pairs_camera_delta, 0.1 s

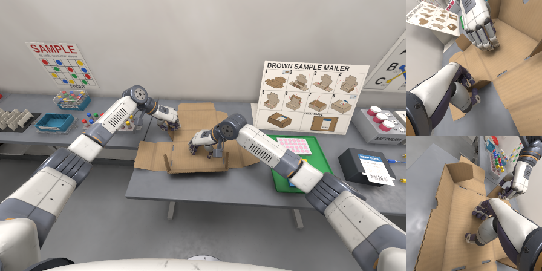R -7 77 721, 0 64 77, -94 -27 22, 52, tips 15 14 124, 21 81 125, 3 80 125, -12 81 121, -28 83 109. L -145 -23 784, 0 58 81, -100 6 -5, 0, tips 18 -35 106, 19 -52 108, 6 -44 74, -10 -40 66, -21 -39 59. Base. Head 3 50. Camera 620, 0 -64 -77

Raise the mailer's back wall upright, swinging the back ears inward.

R: position x=+2 y=+9 z=+10 rotation rx=-0.2 ry=+0.0 rz=+0.1 grip=-3 thumb thumb_x=-1 thumb_y=+4 thumb_z=+0 index index_x=+0 index_y=-1 index_z=+0 middle middle_x=+0 middle_y=+0 middle_z=+1 ring ring_x=+0 ring_y=+0 ring_z=+0 | L: position x=+0 y=+0 z=+3 rotation rx=-0.2 ry=+0.0 rz=+0.0 thumb thumb_x=+1 thumb_y=-7 thumb_z=-5 index index_x=+1 index_y=+6 index_z=-4 middle middle_x=+0 middle_y=+0 middle_z=-4 ring ring_x=+0 ring_y=+0 ring_z=-4 little little_x=+1 little_y=+0 little_z=-2 | base forward=+0 left=+0 turn_left=+0.0
